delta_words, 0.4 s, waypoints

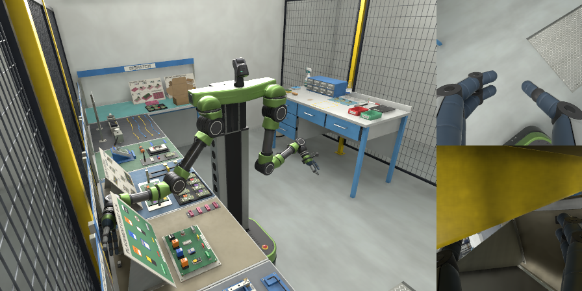R -503 883 866, 18 59 -78, -11 81 58, 126, tips 0 -75 146, 12 74 147, -12 74 147. L 663 1058 1715, 60 79 -8, -21 6 -97, 35, tips 0 26 146, 12 -25 147, -12 -25 146. Base. Camera 1866, -2 43 90, 100 5 0

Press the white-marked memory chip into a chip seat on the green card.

R right 4 down 8 near 9 tipnear 3 tipright 3t500500500i500499500m500499500 L right 0 open 1t500500499i500499500m500500500
